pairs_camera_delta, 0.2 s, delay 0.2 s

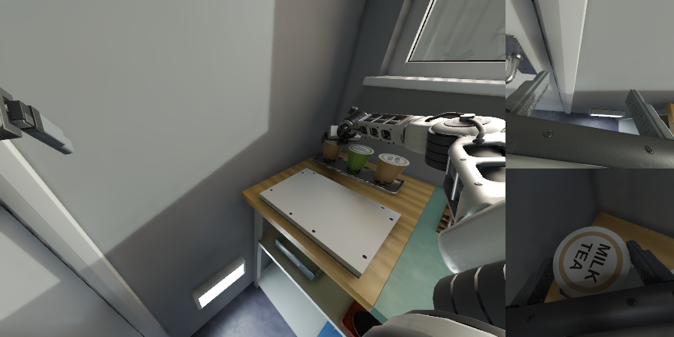R 372 -125 762, 15 12 98, 98 10 -16, 92. L -305 -17 204, -40 25 88, 84 -28 46, 100. Base. Head -29 32. Camera 1207, 0 -85 -53

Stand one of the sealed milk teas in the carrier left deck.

R: position x=-16 y=-26 z=-44 rotation rx=+0.3 ry=-4.0 rz=-2.6 grip=-3 | L: position x=+0 y=+0 z=+0 | base forward=+0 left=+0 turn_left=+0.0 | head pan=+0.1 tilt=+0.0
